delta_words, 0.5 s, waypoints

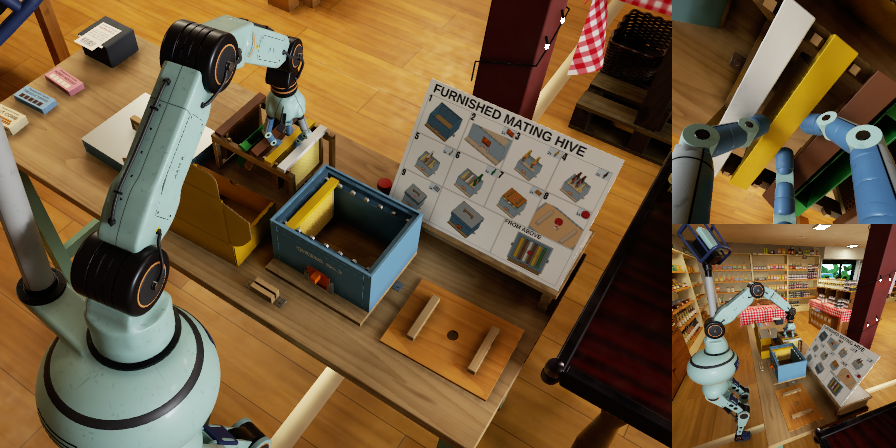R -111 1151 1191, 1 100 0, -85 1 53, 32, tips 0 -23 146, 21 13 147, -21 13 147. Base. Camera 1284, 0 78 63, 100 0 0

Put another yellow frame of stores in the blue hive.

R left 1 down 7 tipaway 0 close 4t500498501i493495500m499500500 B500500500
